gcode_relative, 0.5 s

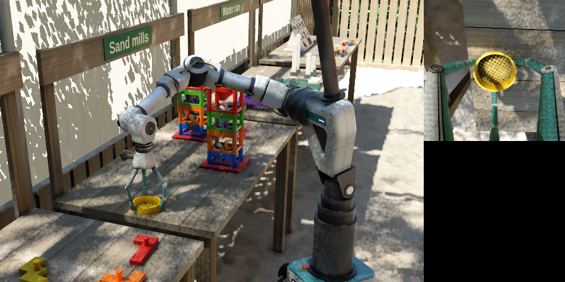R 694 -214 24, 0 0 -100, -97 -26 0, 100, tips 0 -55 199, 49 29 200, -50 29 200. Base. Camera 1251 1479 903, -41 -85 -34, -90 44 0

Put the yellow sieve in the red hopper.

G91 G1 X-1.7 Y-0.9 Z58.7 A0.0 B0.0 C0.0 S82.6
M100 (thumb) 0.0 15.1 -1.0
M100 (index) -15.1 -8.4 -2.0
M100 (middle) 20.8 -11.1 -2.0
